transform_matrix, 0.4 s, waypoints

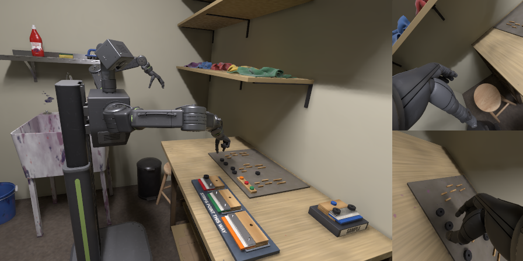R 602 -145 99, -1 -1 -100, 96 29 -1, 22, tips 13 16 105, 13 63 105, 5 36 62, -8 34 55, -18 33 50. L 379 449 372, 0 0 -100, -100 0 0, 81, tips 13 10 103, 18 -89 104, 3 -90 105, -11 -90 102, -24 -88 86. Base. Camera 27 -1065 559, 39 87 -31, 92 -40 6
right matrix: -0.285 0.958 -0.008 0.602 0.958 0.285 -0.006 -0.145 -0.004 -0.010 -1.000 0.099; gripper: 0.022; thumb: 0.013 0.016 0.105; index: 0.013 0.063 0.105; middle: 0.005 0.036 0.062; ring: -0.008 0.034 0.055; little: -0.018 0.033 0.050
left matrix: 0.000 -1.000 -0.002 0.379 -1.000 0.000 -0.001 0.449 0.001 0.002 -1.000 0.372; gripper: 0.081; thumb: 0.013 0.010 0.103; index: 0.018 -0.089 0.104; middle: 0.003 -0.090 0.105; ring: -0.011 -0.090 0.102; little: -0.024 -0.088 0.086
base: 0.000 0.000 0.000

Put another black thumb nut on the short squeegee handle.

right matrix: -0.340 0.940 0.002 0.640 0.940 0.340 -0.006 -0.108 -0.006 0.000 -1.000 0.051; gripper: 0.021; ring: -0.008 0.034 0.056
left matrix: 0.000 -1.000 0.000 0.379 -1.000 0.000 -0.001 0.449 0.001 0.000 -1.000 0.372
